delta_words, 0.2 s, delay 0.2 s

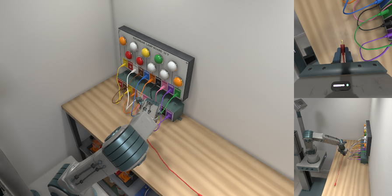R -20 875 727, -18 94 29, 86 0 50, 12. Base. Camera 960, 1 68 74, 100 -1 0

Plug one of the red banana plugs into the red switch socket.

R left 59 up 32 away 98 cw 22 close 12 B500500500
